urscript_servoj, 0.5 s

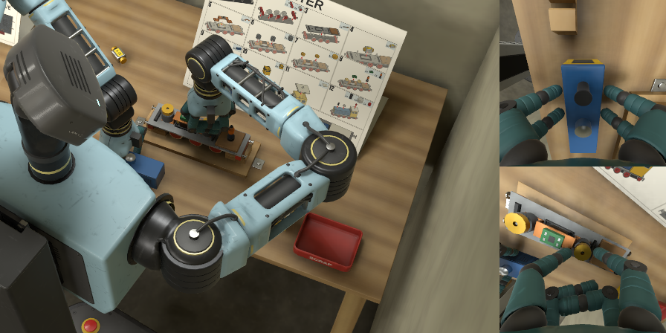R joints 86 25 -92 102 85 -88 130, 432 -39 92, 1 0 -100, 59 -80 1, 29, tips 19 -23 131, 19 23 131, -19 -19 82, -19 12 106. L joints 113 25 -132 131 -95 53 111, 303 89 20, 0 0 -100, 98 17 0, 52, tips 19 34 118, 19 -34 118, -19 -34 118, -19 34 118. Torso joints 677. Base. Camera -388 -540 1459, 48 24 -84, 52 -85 6
servoj([1.5071, 0.4418, -1.5984, 1.7768, 1.4921, -1.5288, 2.2717]) # right
rq_move(189) # right
set_thumb([0.019, -0.023, 0.131]) # right
set_index([0.019, 0.023, 0.131]) # right
set_middle([-0.019, -0.019, 0.082]) # right
set_ring([-0.019, 0.012, 0.106]) # right
servoj([1.9703, 0.4285, -2.3056, 2.2904, -1.6545, 0.9171, 1.9302]) # left
rq_move(137) # left
set_thumb([0.019, 0.034, 0.118]) # left
set_index([0.019, -0.034, 0.118]) # left
set_middle([-0.019, -0.034, 0.118]) # left
set_ring([-0.019, 0.034, 0.118]) # left
set_torso([0.677])
set_base([0.000, 0.000, 0.0000])

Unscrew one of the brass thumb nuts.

servoj([1.5065, 0.4425, -1.5986, 1.7772, 1.4908, -1.5281, 2.2717]) # right
set_thumb([0.019, -0.022, 0.131]) # right
set_index([0.019, 0.022, 0.131]) # right
set_middle([-0.019, -0.021, 0.085]) # right
set_ring([-0.019, 0.021, 0.093]) # right
servoj([2.0576, 0.4891, -2.2339, 2.3344, -1.5251, 0.9832, 1.8635]) # left
rq_move(132) # left
set_thumb([0.019, 0.035, 0.118]) # left
set_middle([-0.019, -0.035, 0.118]) # left
set_ring([-0.019, 0.035, 0.118]) # left
set_base([0.000, 0.000, -0.0002])
